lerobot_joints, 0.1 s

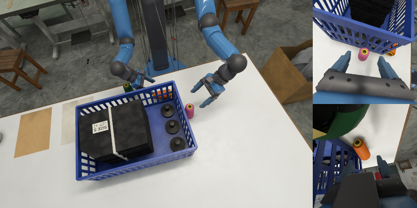R joints 12 13 105 44 -106 113, 533 -161 97, 20 63 -75, -95 30 0, 70. L joints -3 50 56 39 -96 109, 717 39 177, 9 -64 -77, -99 -13 0, 80. Torso joints 631. Camera 1057 -165 885, -46 0 -89, 23 97 -12
{"right_j1.pos": 12.0, "right_j2.pos": 13.0, "right_j3.pos": 104.5, "right_j4.pos": 43.5, "right_j5.pos": -106.5, "right_j6.pos": 112.7, "right_grip.pos": 74, "left_j1.pos": -3.2, "left_j2.pos": 50.4, "left_j3.pos": 56.2, "left_j4.pos": 39.4, "left_j5.pos": -95.8, "left_j6.pos": 108.8, "left_grip.pos": 85, "t1.pos": 631.1}

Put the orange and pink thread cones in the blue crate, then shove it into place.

{"right_j1.pos": 11.2, "right_j2.pos": 13.5, "right_j3.pos": 100.0, "right_j4.pos": 42.9, "right_j5.pos": -104.1, "right_j6.pos": 110.1, "right_grip.pos": 74, "left_j1.pos": -3.2, "left_j2.pos": 50.5, "left_j3.pos": 56.1, "left_j4.pos": 39.4, "left_j5.pos": -95.8, "left_j6.pos": 108.7, "left_grip.pos": 85, "t1.pos": 631.0}
